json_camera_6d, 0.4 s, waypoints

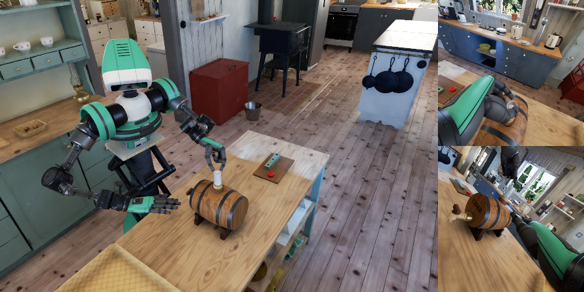R -239 280 1148, 51 70 51, 86 -46 -23, 28, tips 55 104 74, 27 141 100, 5 153 102, -18 145 97, -40 123 85. L -8 89 1148, 8 98 -20, -100 7 -5, 8, tips 15 -30 124, 16 -63 125, 6 -43 74, -10 -41 66, -22 -39 59. Base. Camera 1809, -4 -83 -55
{"right": {"position": [-0.239, 0.280, 1.148], "rotation": [-0.067, -0.554, 0.830, 0.858, -0.456, -0.235], "gripper": 0.028, "thumb": [0.055, 0.104, 0.074], "index": [0.027, 0.141, 0.100], "middle": [0.005, 0.153, 0.102], "ring": [-0.018, 0.145, 0.097], "little": [-0.040, 0.123, 0.085]}, "left": {"position": [-0.008, 0.089, 1.148], "rotation": [0.036, -0.204, -0.978, -0.996, 0.068, -0.051], "gripper": 0.008, "thumb": [0.015, -0.030, 0.124], "index": [0.016, -0.063, 0.125], "middle": [0.006, -0.043, 0.074], "ring": [-0.010, -0.041, 0.066], "little": [-0.022, -0.039, 0.059]}, "base": [0.000, 0.000, 0.000]}

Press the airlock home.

{"right": {"position": [-0.238, 0.280, 1.148], "rotation": [-0.067, -0.554, 0.830, 0.858, -0.456, -0.235], "gripper": 0.028, "thumb": [0.056, 0.103, 0.074], "index": [0.026, 0.143, 0.097], "middle": [0.005, 0.153, 0.102], "ring": [-0.018, 0.145, 0.097], "little": [-0.039, 0.123, 0.085]}, "left": {"position": [-0.008, 0.093, 1.151], "rotation": [0.043, -0.123, -0.991, -0.996, 0.069, -0.052], "gripper": 0.007, "thumb": [0.015, -0.031, 0.124], "index": [0.015, -0.061, 0.125], "middle": [0.006, -0.043, 0.073], "ring": [-0.010, -0.041, 0.066], "little": [-0.021, -0.039, 0.060]}, "base": [0.000, 0.000, 0.000]}
